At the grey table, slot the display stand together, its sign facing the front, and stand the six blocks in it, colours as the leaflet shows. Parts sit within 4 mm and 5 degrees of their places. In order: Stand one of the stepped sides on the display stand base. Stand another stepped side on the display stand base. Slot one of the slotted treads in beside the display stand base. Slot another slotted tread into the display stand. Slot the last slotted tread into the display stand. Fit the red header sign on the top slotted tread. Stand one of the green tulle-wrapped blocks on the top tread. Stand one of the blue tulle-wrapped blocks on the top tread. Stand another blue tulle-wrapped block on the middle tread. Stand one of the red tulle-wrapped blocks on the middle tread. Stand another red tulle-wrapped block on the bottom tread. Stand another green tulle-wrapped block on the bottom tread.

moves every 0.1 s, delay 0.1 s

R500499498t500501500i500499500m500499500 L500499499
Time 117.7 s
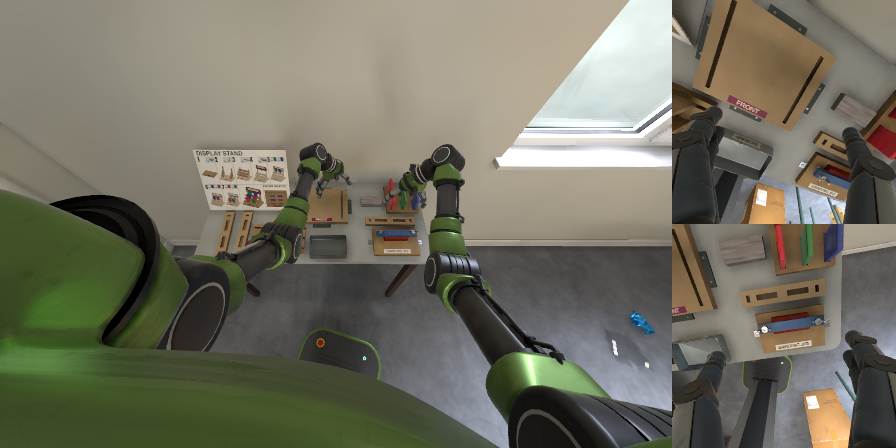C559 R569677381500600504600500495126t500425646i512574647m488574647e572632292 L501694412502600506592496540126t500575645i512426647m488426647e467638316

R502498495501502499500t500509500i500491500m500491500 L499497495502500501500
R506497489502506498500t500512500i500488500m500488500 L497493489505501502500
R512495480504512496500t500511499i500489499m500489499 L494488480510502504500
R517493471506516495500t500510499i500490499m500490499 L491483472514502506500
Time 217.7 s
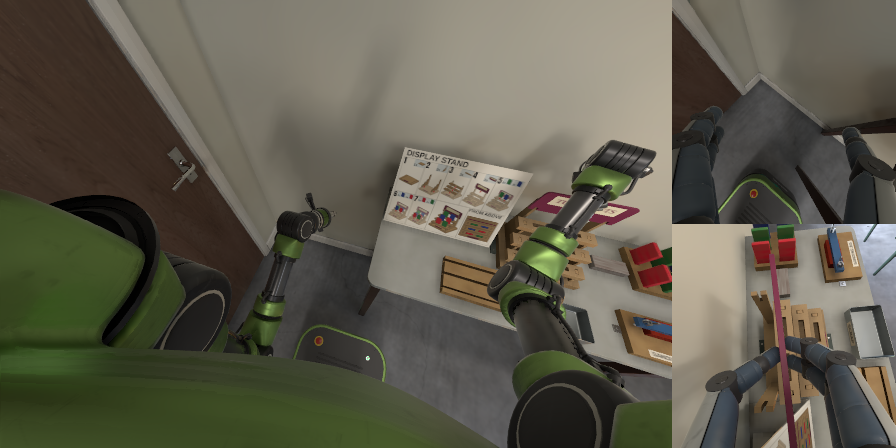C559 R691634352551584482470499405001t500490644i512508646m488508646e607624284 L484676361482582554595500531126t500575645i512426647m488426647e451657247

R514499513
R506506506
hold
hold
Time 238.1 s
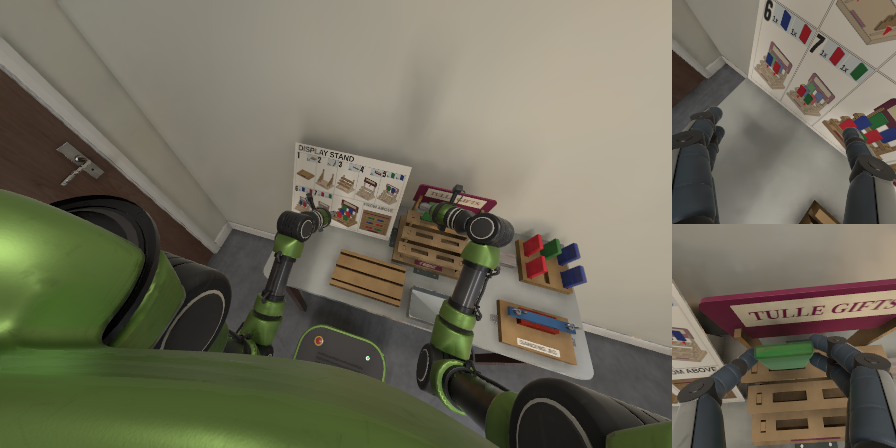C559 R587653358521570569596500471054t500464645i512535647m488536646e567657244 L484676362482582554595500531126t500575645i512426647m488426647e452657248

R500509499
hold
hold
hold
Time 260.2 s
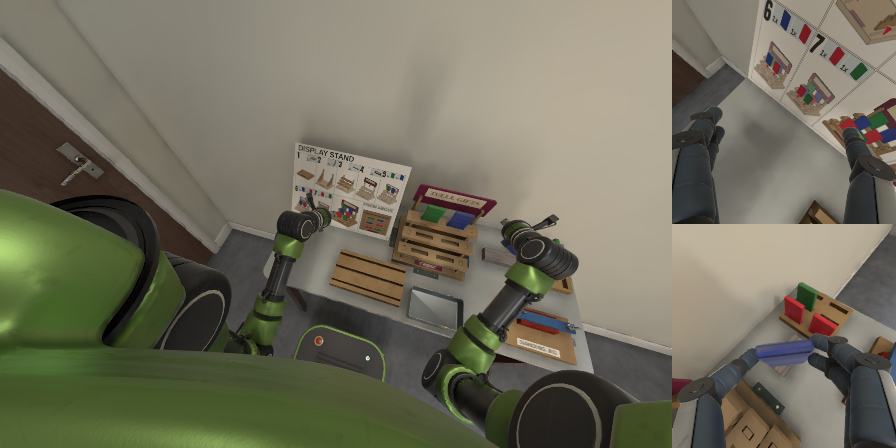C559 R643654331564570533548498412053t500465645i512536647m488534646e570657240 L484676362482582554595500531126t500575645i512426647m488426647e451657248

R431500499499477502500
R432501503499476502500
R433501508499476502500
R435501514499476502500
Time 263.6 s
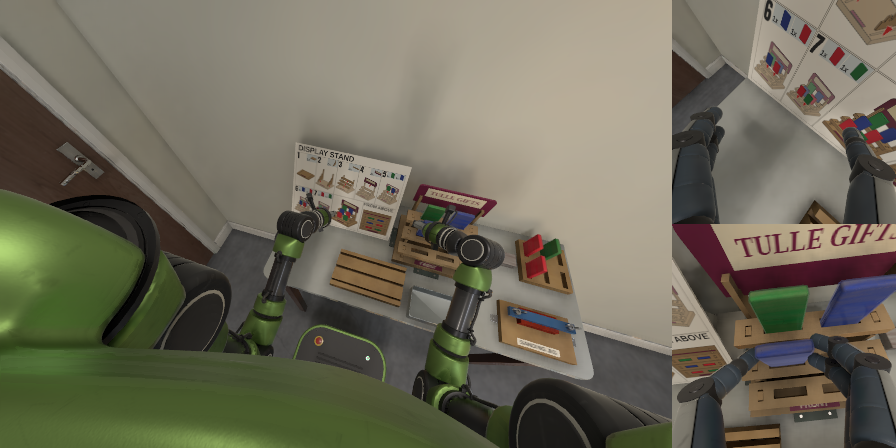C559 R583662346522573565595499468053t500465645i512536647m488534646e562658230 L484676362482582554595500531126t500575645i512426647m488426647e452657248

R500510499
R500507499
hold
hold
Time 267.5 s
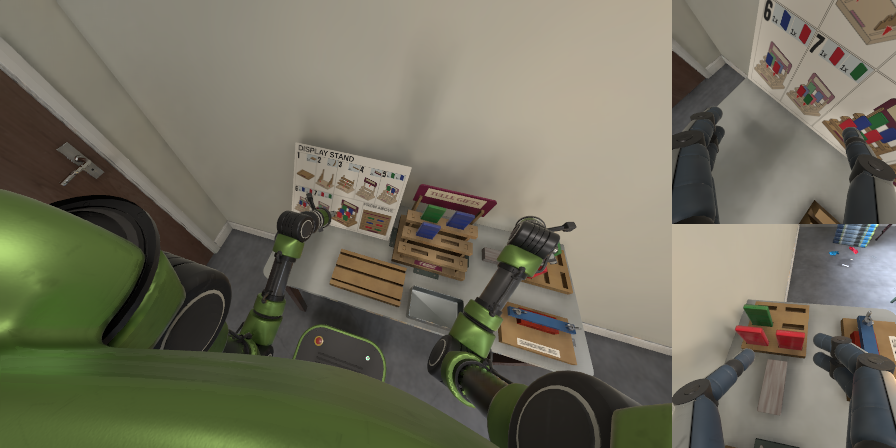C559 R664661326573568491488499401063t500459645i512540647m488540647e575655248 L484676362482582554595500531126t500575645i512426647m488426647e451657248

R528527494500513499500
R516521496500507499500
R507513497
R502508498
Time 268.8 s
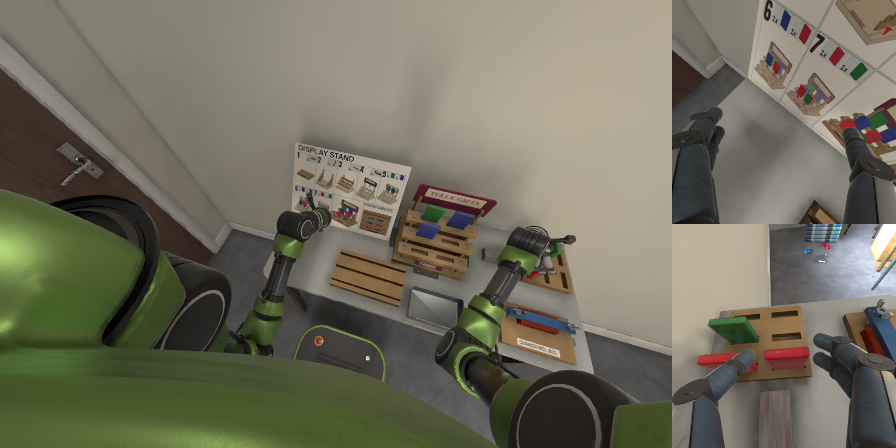C559 R677675323571567478471500404063t500459645i512540647m488540647e579654252 L484676362482582554595500531126t500575645i512426647m488426647e451657248

R503520498
R502515498
R501508499
R500504499
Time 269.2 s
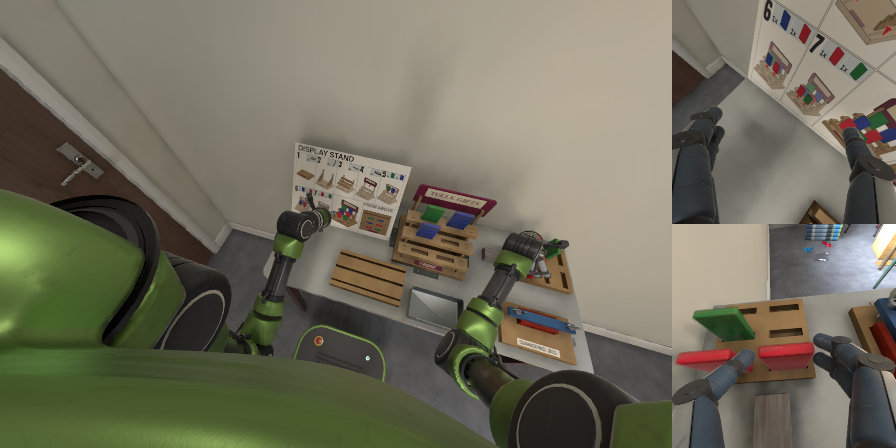C559 R678682323571567478471500404063t500459645i512540647m488540647e579654251 L484676362482582554595500531126t500575645i512426647m488426647e451657248

hold
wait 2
Rt500505500i500495499m500495500
hold
Rt500505501i500495500m500495500
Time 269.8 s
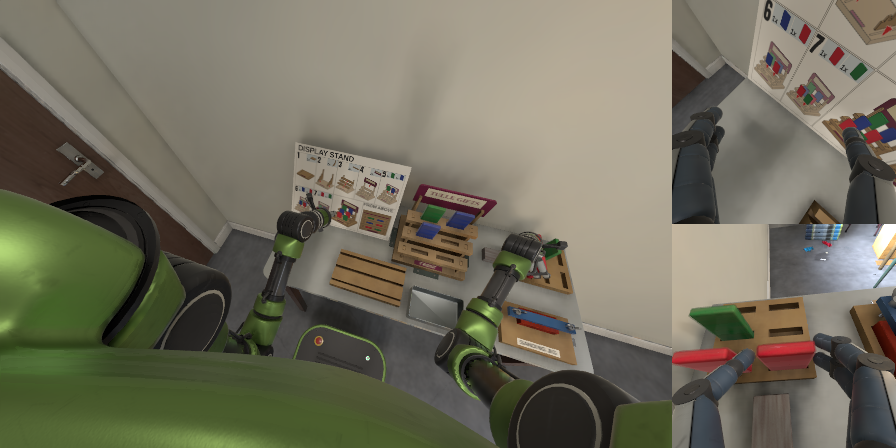C559 R678683323571567478471500404062t500460645i512539647m488539647e579654251 L484676362482582554595500531126t500575645i512426647m488426647e451657248

Rt500501500i500499500m500499500
Rt500504500i500497500m500497500
Rt500508498i500494499m500494499
Rt500512498i500491499m500491499
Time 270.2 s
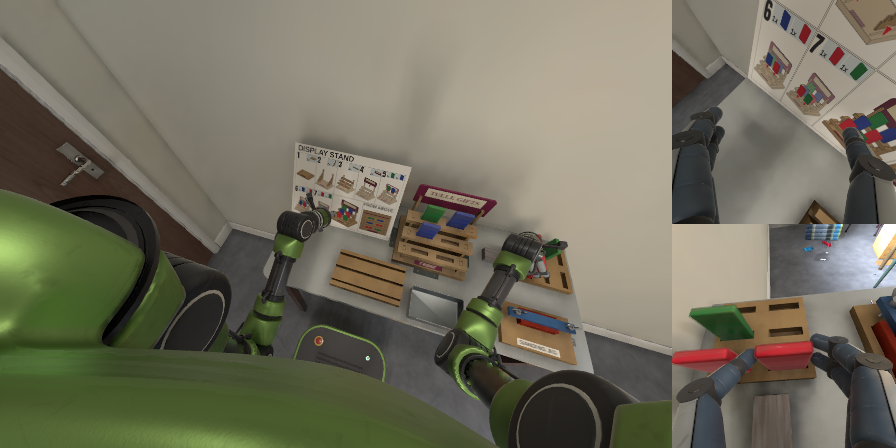C559 R678683323571567478471500404056t500463646i512536647m488537647e579654251 L484676362482582554595500531126t500575645i512426647m488426647e451657248

hold
R499493499t500511498i500490498m500489498
R499483499
R494476499500498500500
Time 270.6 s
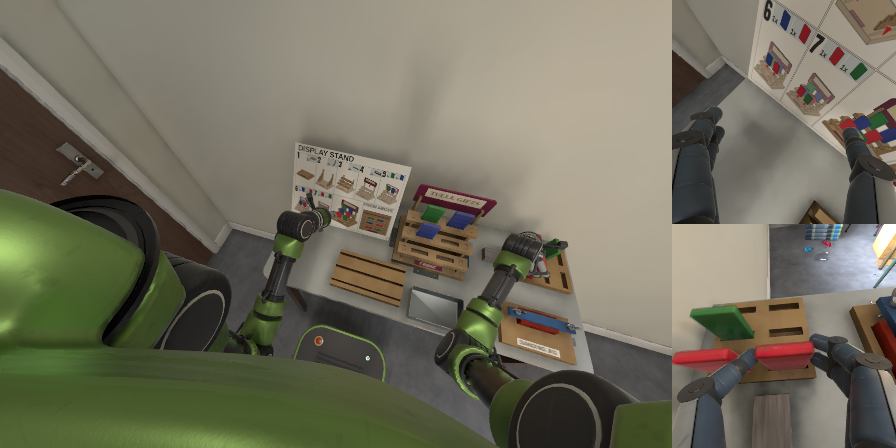C559 R678682322571567478471500404054t500465645i512535646m488536647e579654251 L484676362482582554595500531126t500575645i512426647m488426647e451657248

R487474498500493500500
R476476497500488501500
R467477495500483501500
R460477494499479501500
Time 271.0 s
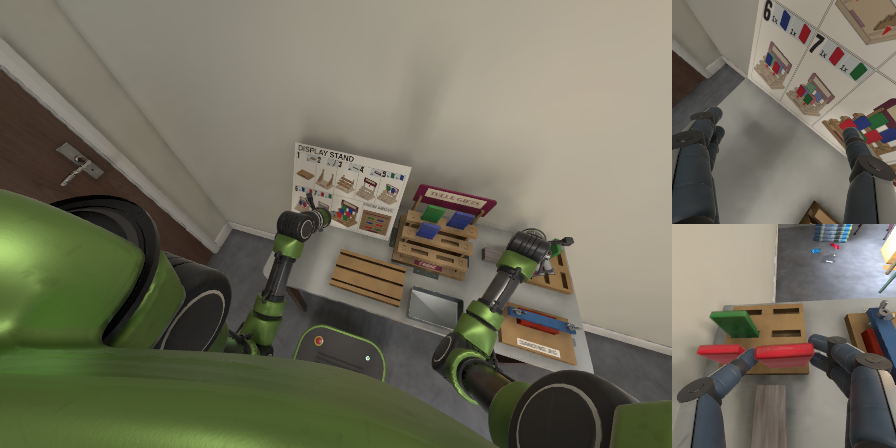C559 R673674322572567485479500402053t500465645i512535646m488536646e577655248 L484676361482582554595500531126t500575645i512426647m488426647e451657248

R457476494499477501500
R456476494499476501500
R456476494499475501500
R456477494499475502500
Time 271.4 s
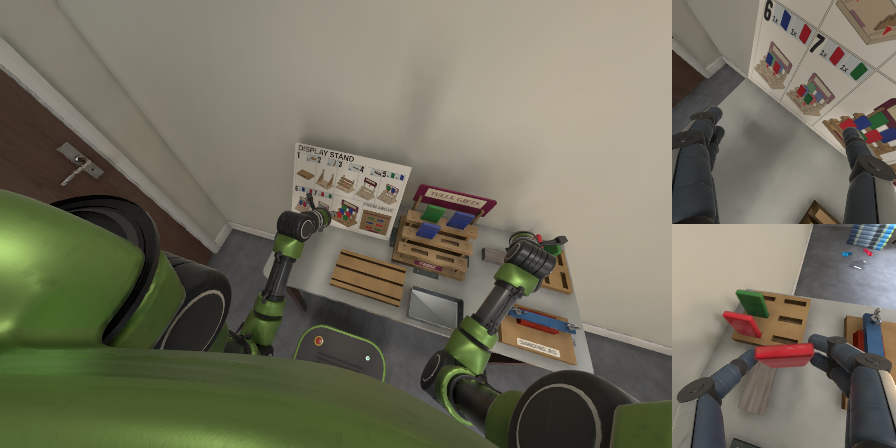C559 R659666321573568503505499400053t500465645i512535646m488536646e570657239 L484676362482582554595500531126t500575645i512426647m488426647e451657248

R457477494499476502500
R457478496499476502500
R458480498499476501500
R459483502499476501500
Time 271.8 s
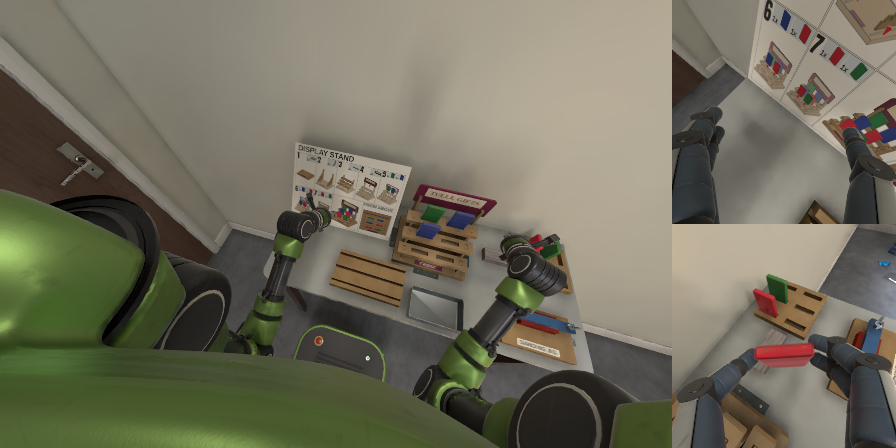C559 R645659320569569522533498406053t500465645i512534646m488536646e564658232 L484676362482582554595500531126t500575645i512426647m488426647e452657248

R461487506499476502500
R462491511499475502500
R464495515499475502500
R465498518499475502500
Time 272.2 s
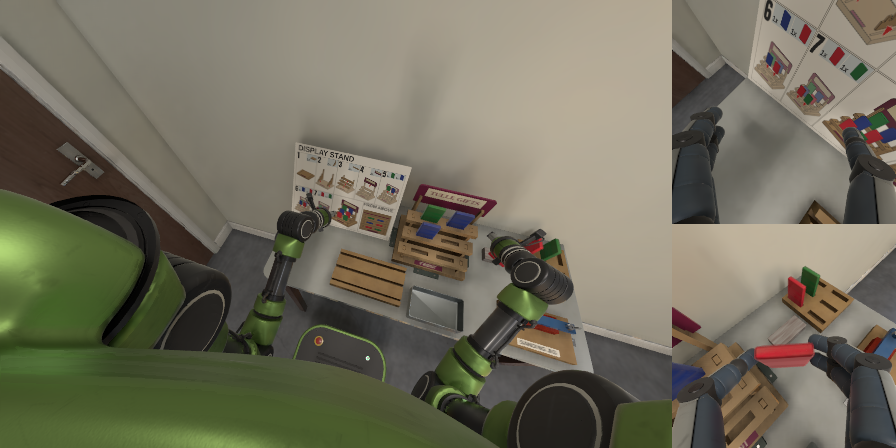C559 R632655322559570540558497418053t500465645i512534646m488536646e561658229 L484676362482582554595500531126t500575645i512426647m488426647e452657248

R465499519499476502500
R465499520499476502500
R465499520499476502500
R466499520499475502500i500492499m500490499
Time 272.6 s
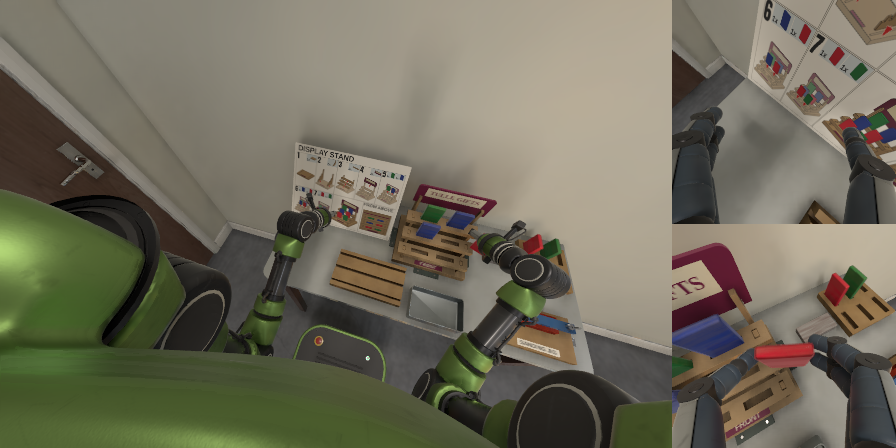C559 R620655329545572553578498438053t500465645i512534646m488536646e562658230 L484676362482582554595500531126t500575645i512426647m488426647e452657248

R466499520499475502500
R469501519499477501500
R473502517499481501500
R480506513500486501500
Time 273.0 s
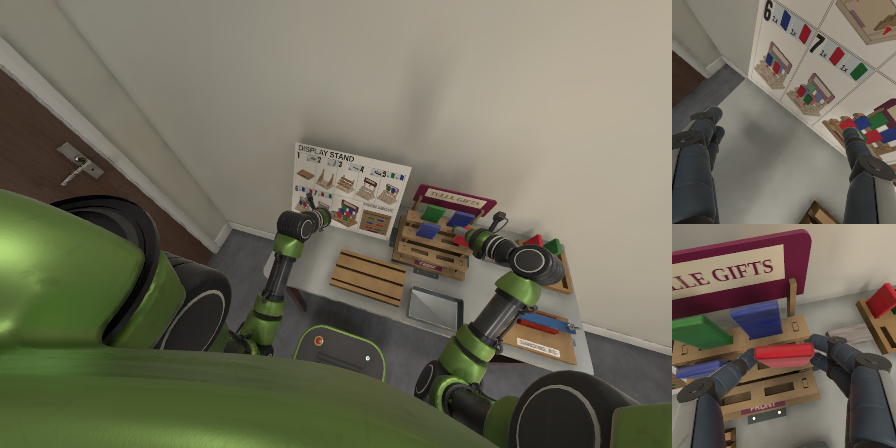C559 R608655336528573562592498461053t500465645i512535646m488536647e565658234 L484676362482582554595500531126t500575645i512426647m488426647e452657248

R488510509500491501500
R494511505
hold
hold
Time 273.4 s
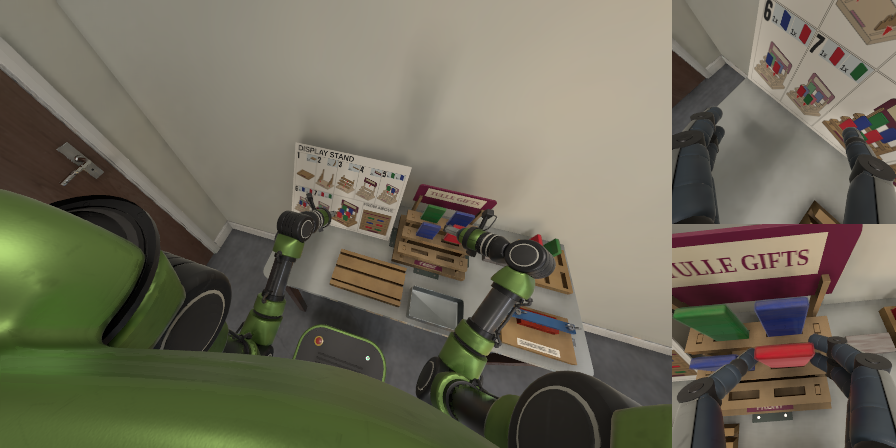C559 R604658339521574565596499471053t500465645i512535646m488536647e566658236 L484676362482582554595500531126t500575645i512426647m488426647e452657248

R499501499
hold
hold
hold
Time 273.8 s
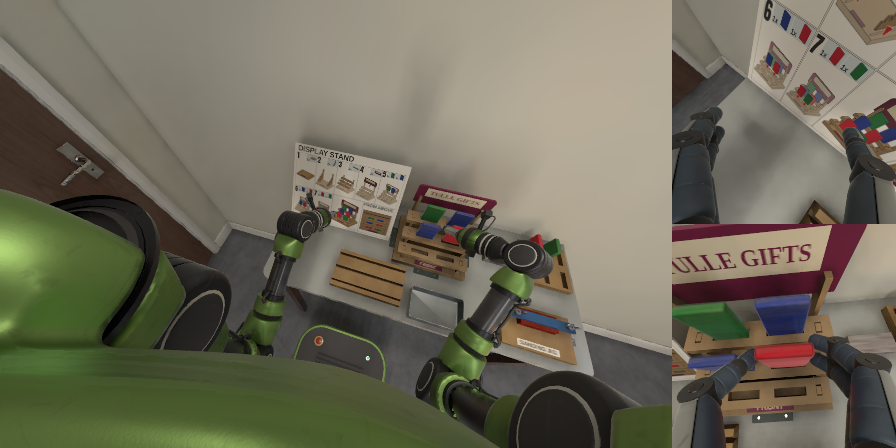C559 R604659340521574565596499471053t500465645i512535646m488536647e566658236 L484676362482582554595500531126t500575645i512426647m488426647e452657248

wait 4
R501501499501499500500
R502504499502498500500
R501507499
R500507499
R500507499
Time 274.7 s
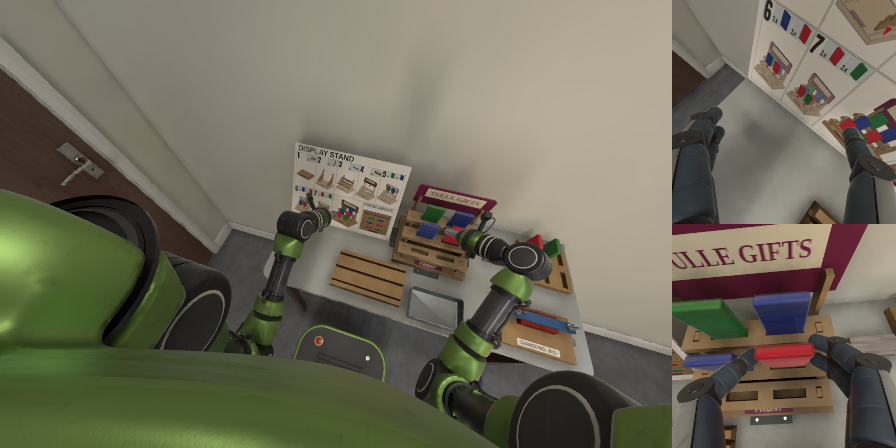C559 R604661340519573566596499473053t500465645i512535646m488536647e566658235 L484676362482582554595500531126t500575645i512426647m488426647e451657248

R500508499
R500510499
R500510499
R500507499
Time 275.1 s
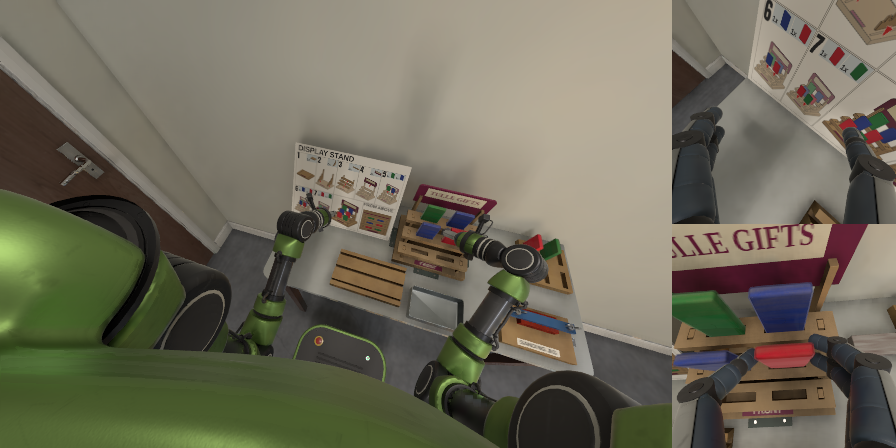C559 R605664340519573566596499473053t500465645i512535646m488536647e565658234 L484676362482582554595500531126t500575645i512426647m488426647e452657248

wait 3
Rt500505500i500496500m500495500
Rt500499500i500499500m500499500
Rt500498500i500501500m500501500
Rt500497500i500503500m500503500
Rt500497500i500504500m500504500
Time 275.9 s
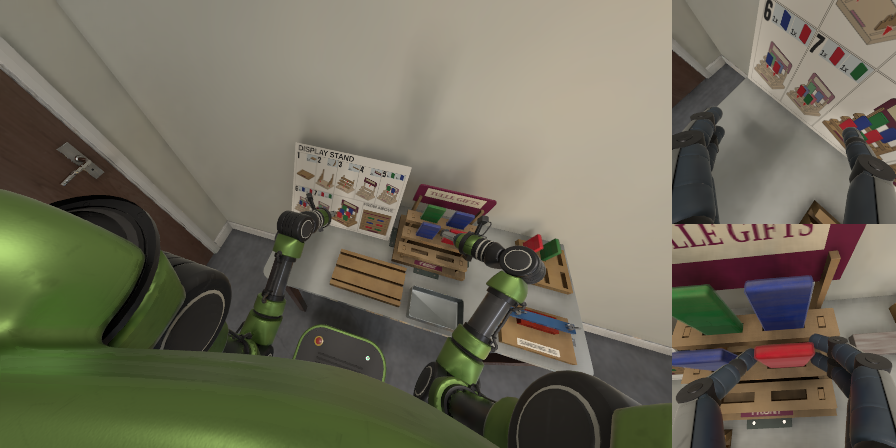C559 R605665340519573566596499472057t500463645i512536646m488537647e565658233 L484676362482582554595500531126t500575645i512426647m488426647e452657248

hold
R499499499t500498500m500501500
hold
R499493497t500499500
R498483493
R500476490500502500500
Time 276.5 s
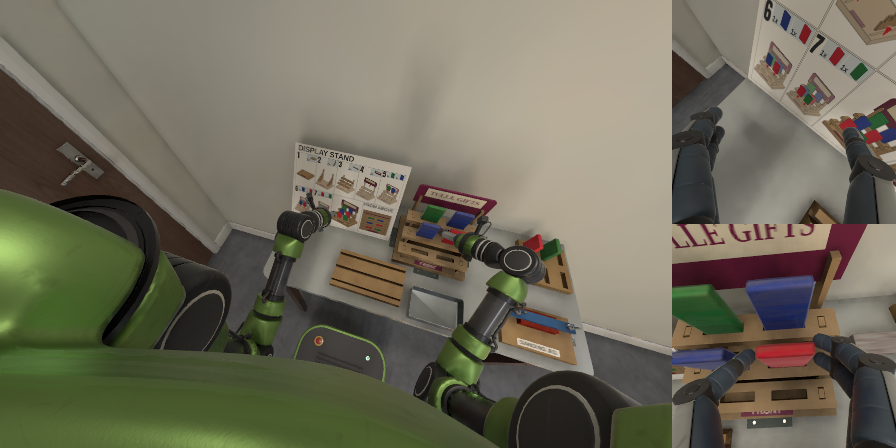C559 R604664339519573566596499473063t500460645i512539646m488540647e565658233 L484676362482582554595500531126t500575645i512426647m488426647e452657248

R505475488501505500500
R514480489501510500500
R523486490501516499500
R529490491500520499500
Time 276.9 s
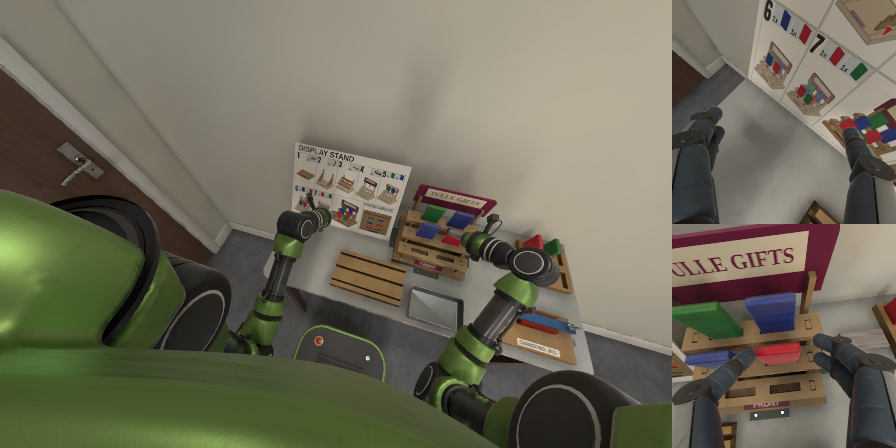C559 R607657336524572565594500466063t500459645i512539646m488540647e565658233 L484676362482582554595500531126t500575645i512426647m488426647e452657248

R533492491500523499500
R535492491501524499500
R536493490501525499500
R536493490501525498500
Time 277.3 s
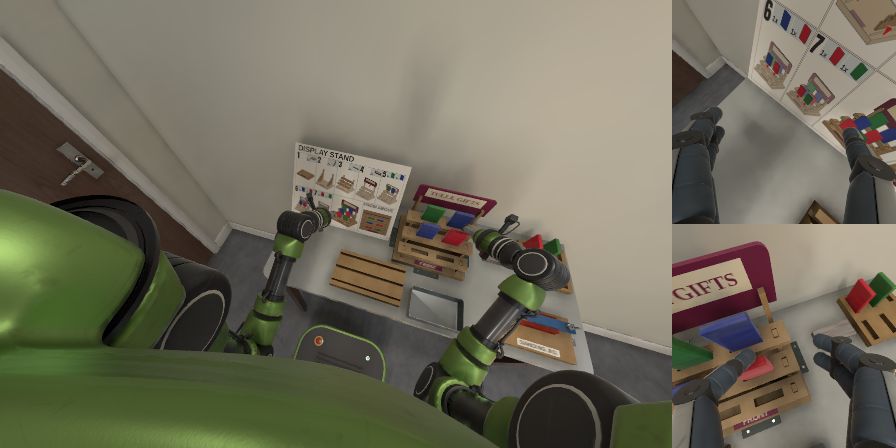C559 R619654333540572557582499443063t500459645i512539646m488540647e565658233 L484676362482582554595500531126t500575645i512426647m488426647e452657248

R536492491501525498500
R537493492501525498500
R537495494501525498500
R538499498501525498500
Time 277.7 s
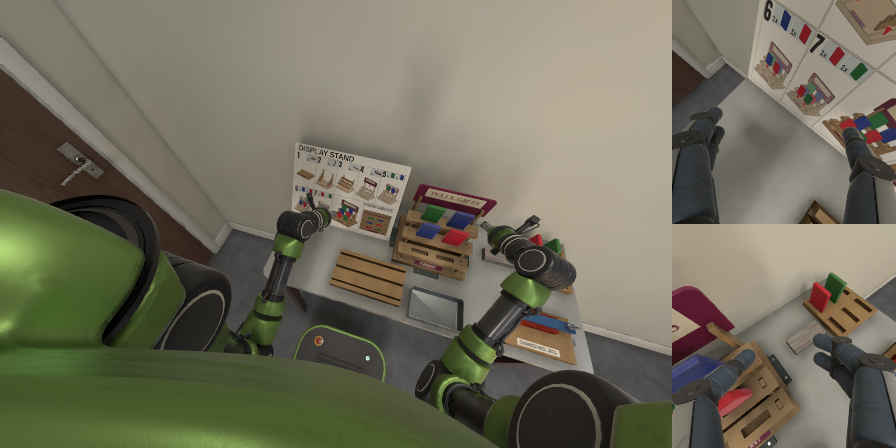C559 R632652330556571544563499422063t500459645i512539646m488540647e566658234 L484676362482582554595500531126t500575645i512426647m488426647e452657248

R540503502501525498500
R542508507501525498500
R543513511501525498500
R544516514501524499500
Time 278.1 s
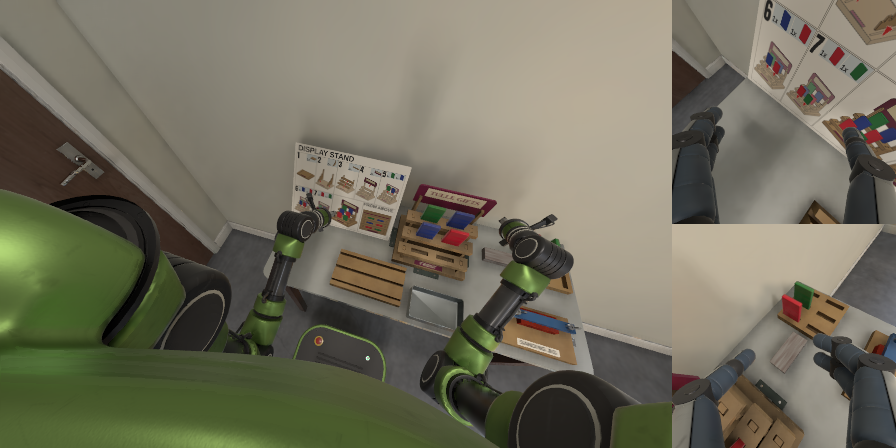C559 R646654331567569526538499407063t500459645i512539646m488540647e569657239 L484676362482582554595500531126t500575645i512426647m488426647e452657248

R544518516501524499500
R545519517501524498500
R545519518500525498500
R545519518500525498500
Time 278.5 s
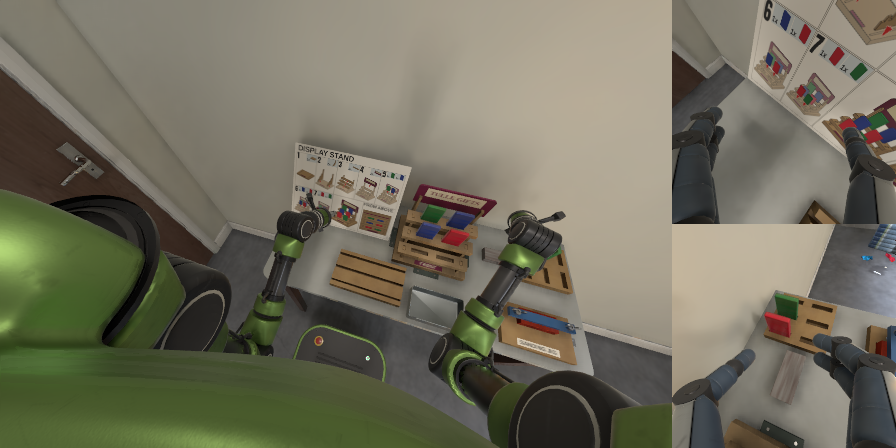C559 R661660336573569507510499401063t500459645i512539646m488540647e575655248 L484676362482582554595500531126t500575645i512426647m488426647e451657248

R545518518501524498500
R543518516501523498500
R539518514501520499500
R530517510501516499500
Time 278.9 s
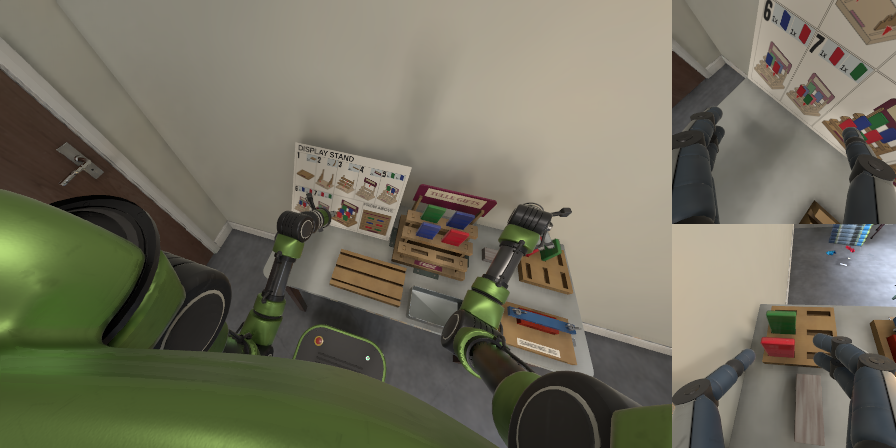C559 R676666342573567487482499402063t500459645i512539646m488540647e583650261 L484676361482582554595500531126t500575645i512426647m488426647e451657248

R519516506
R510513502500505499500
R504508500500502500500
R501504499
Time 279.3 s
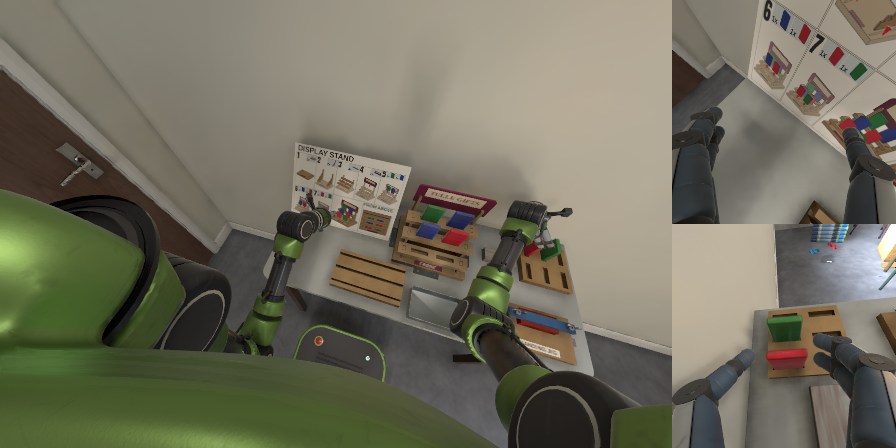C559 R682672344571567478471500404063t500459645i512539646m488540647e588645268 L484676361482582554595500531126t500575645i512426647m488426647e451657247

hold
hold
hold
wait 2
R501507499
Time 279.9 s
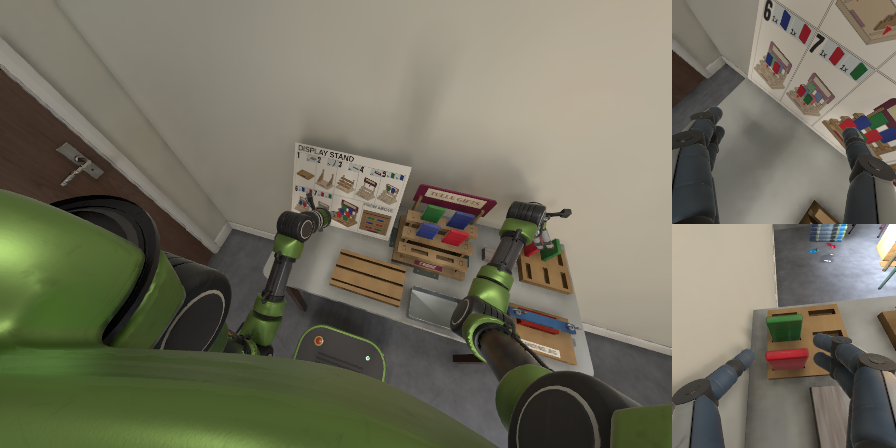C559 R683672344571567478471500404063t500459645i512539646m488540647e589645268 L484676361482582554595500531126t500575645i512426647m488426647e451657248

R502515499
R503521499
R503523498
R503520498
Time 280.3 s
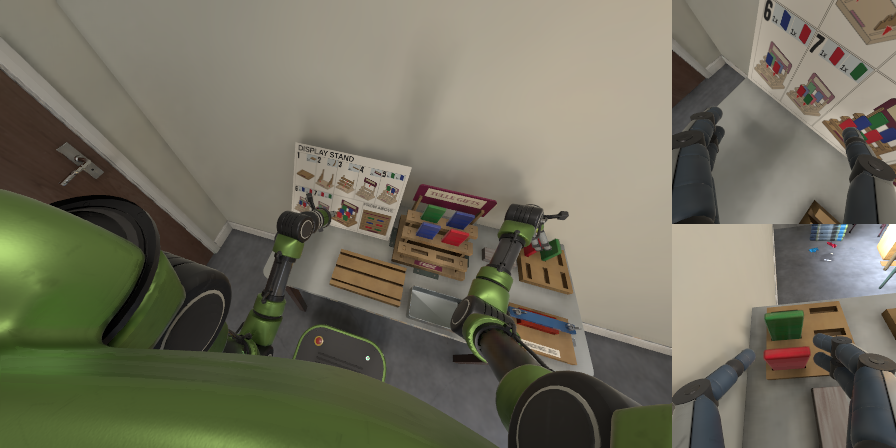C559 R683677344571567478471500404063t500459645i512539646m488540647e589645268 L484676361482582554595500531126t500575645i512426647m488426647e451657248

R502515498
R501509499
hold
hold
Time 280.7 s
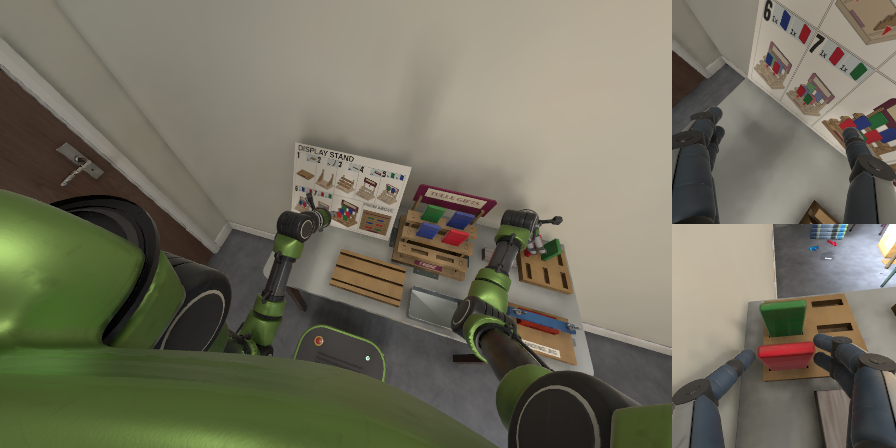C559 R684682344571567478471500404063t500459645i512540646m488540647e589645268 L484676361482582554595500531126t500575645i512426647m488426647e451657248

hold
hold
Rt500505500i500495500m500495500
hold
Rt500505500i500495500m500495500
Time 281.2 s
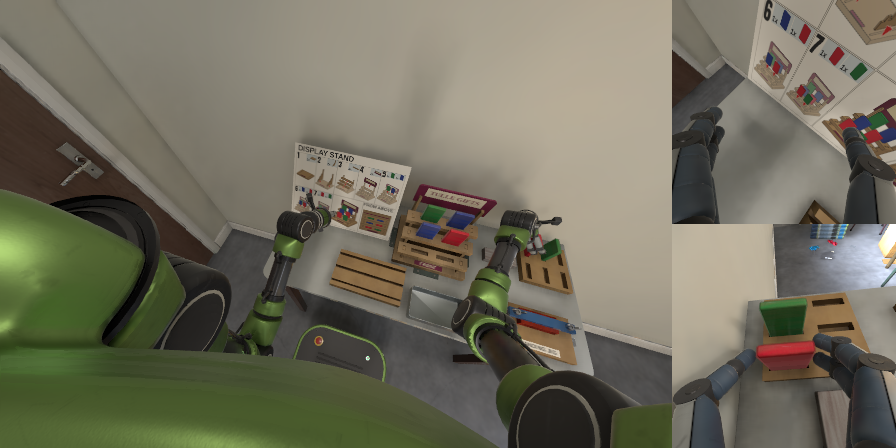C559 R684683344571567478471500404059t500462645i512538646m488538647e589645268 L484676361482582554595500531126t500575645i512426647m488426647e451657248

Rt500501500i500500501m500499500
Rt500504500i500497500m500497500
Rt500508499i500494499m500493499
Rt500511498i500490498m500491498
Rm500491498
R499493499t500511498i500491499m500490499
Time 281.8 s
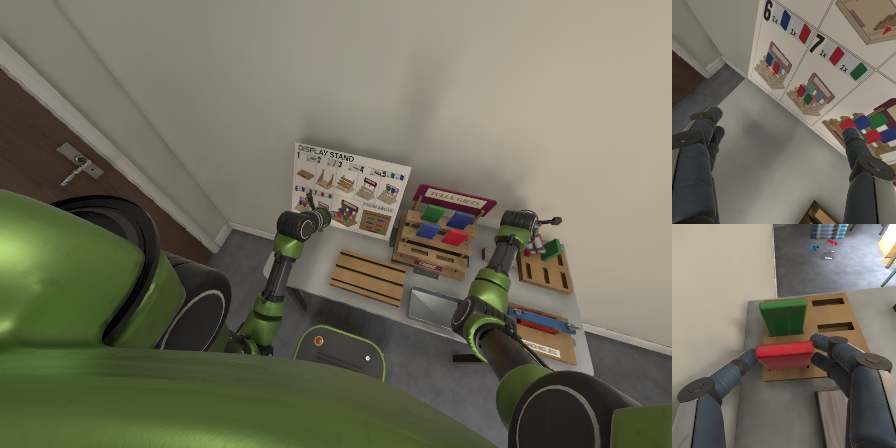C559 R684683344571567478471500404054t500465645i512536646m488537647e589645268 L484676361482582554595500531126t500575645i512426647m488426647e451657248

R499483498
R493477495500498500500
R482477490500494500500
R468481483500489500500
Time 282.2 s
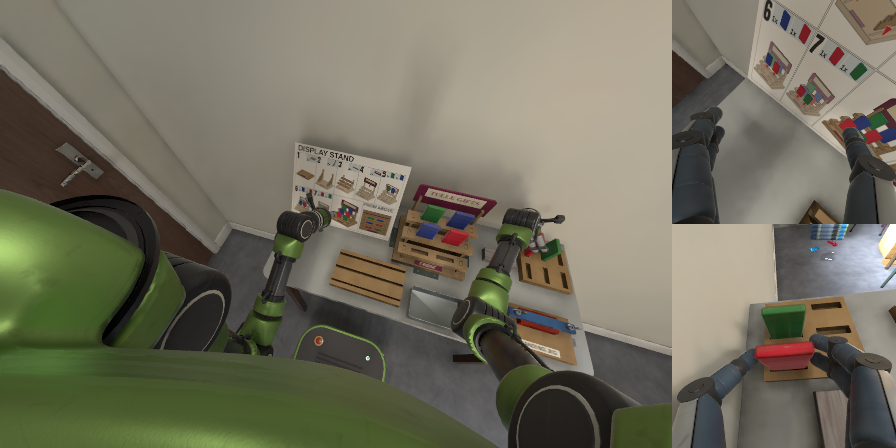C559 R684679343571567479471500404054t500465645i512536646m488536647e589645268 L484676361482582554595500531126t500575645i512426647m488426647e451657247

R454484476500483501500
R444486470499480501500
R438486467499478501500
R436486466499477501500
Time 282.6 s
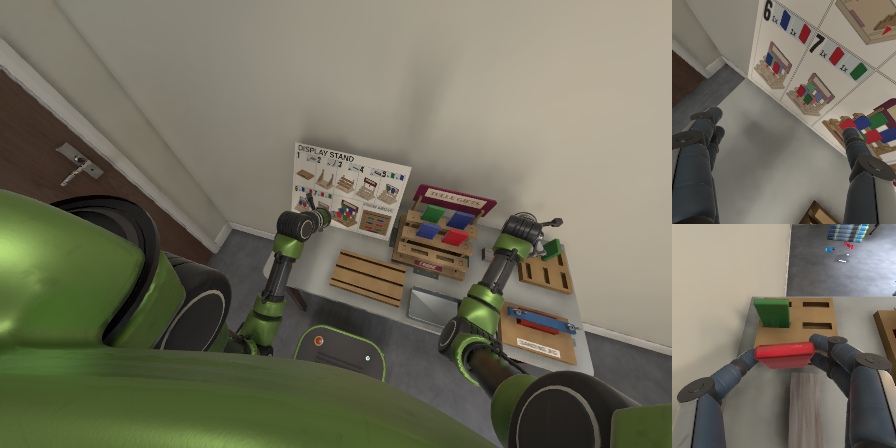C559 R671674337573568490487500401054t500465645i512535646m488536647e580653255 L484676361482582554595500531126t500575645i512426647m488426647e451657247

R435486466499476501500
R436486466499476501500
R436486466499476501500
R436486468499477501500
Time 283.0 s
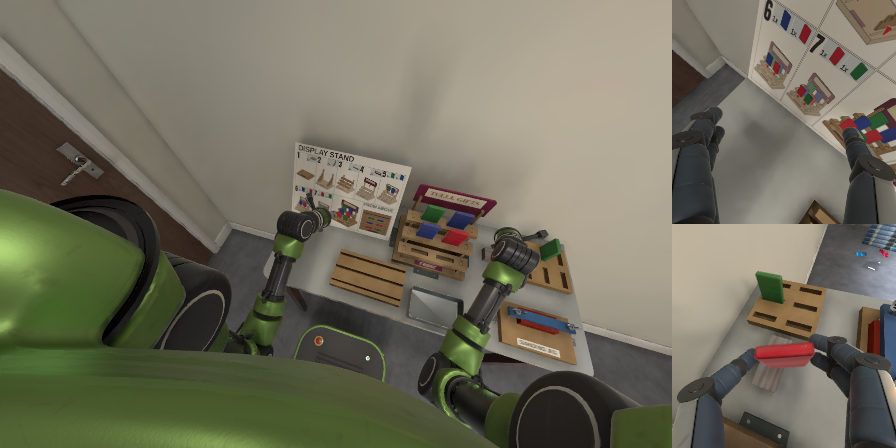C559 R650669326572568510514499401054t500465645i512535647m488536647e566658236 L484676362482582554595500531126t500575645i512426647m488426647e451657248

R436487471499476502500
R438489478498476502500
R441492487498475502500
R444494499499475502500
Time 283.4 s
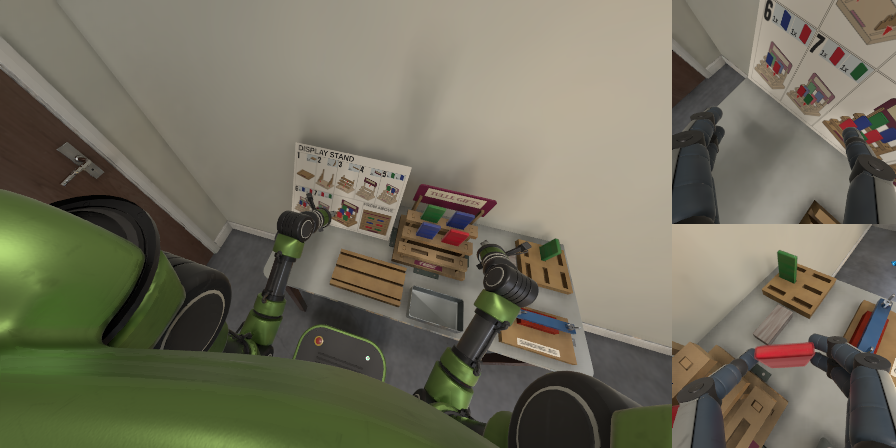C559 R629665317566569528541498409054t500465645i512535647m488536647e555657219 L484676362482582554595500531126t500575645i512426647m488426647e452657248

R447497509499475502500
R449498516499475502500
R451500520499475502500
R451500522499475502500
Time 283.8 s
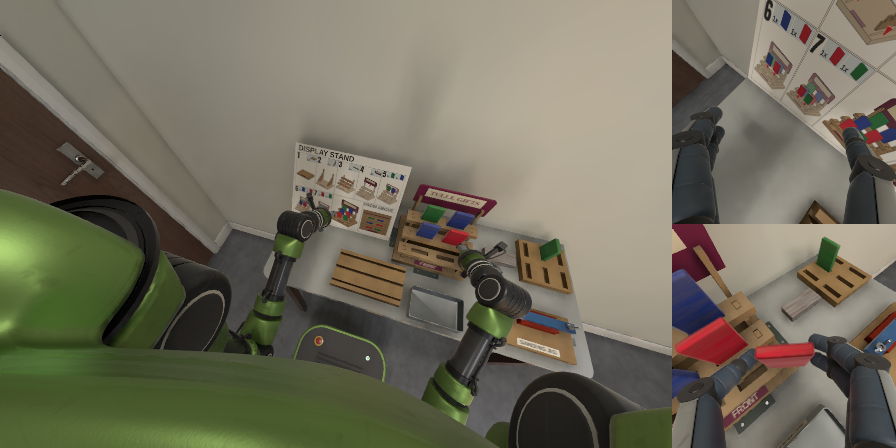C559 R611663318555571544565497424054t500465645i512535647m488536647e551656212 L484676362482582554595500531126t500575645i512426647m488426647e452657248

R452500523499474502500
R452500523499474502500
R452500523499475502500
R456501521499477502500
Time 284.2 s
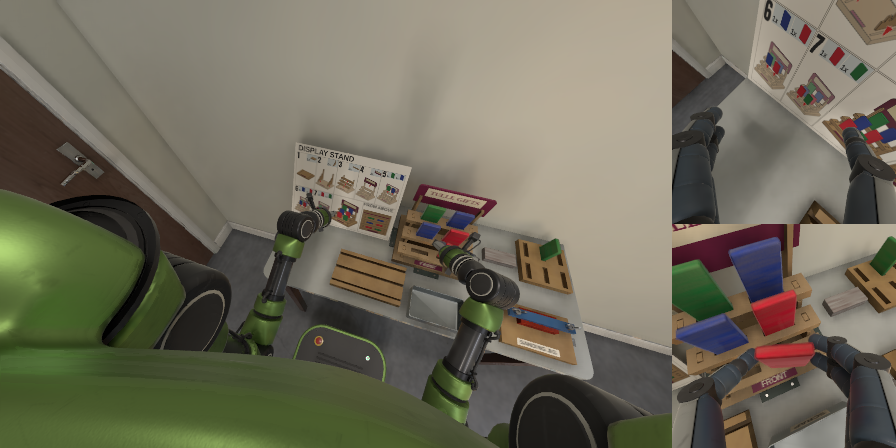C559 R595663326539572557584498445054t500465645i512535647m488536647e554657213 L484676362482582554595500531126t500575645i512426647m488426647e452657248

R462503519499480501500
R472506515500484501500
R483511510500490501500
R491511505
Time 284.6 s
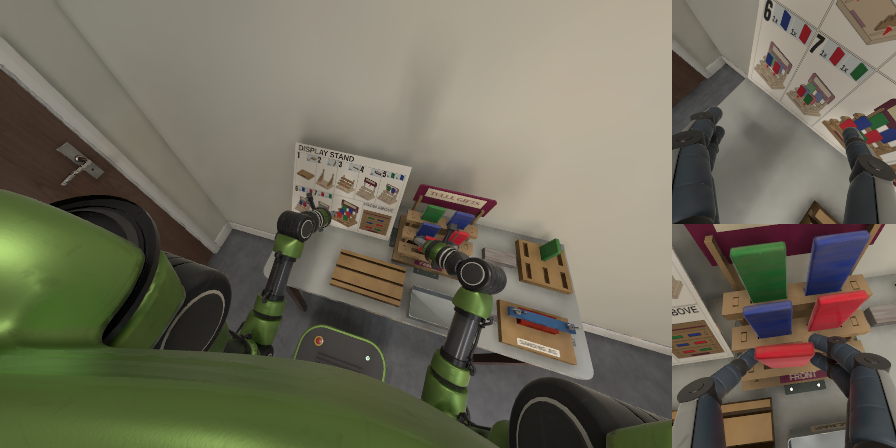C559 R581664333524573564594498467054t500465645i512535647m488536647e557657217 L484676362482582554595500531126t500575645i512426647m488426647e452657248

R497508502
hold
hold
hold
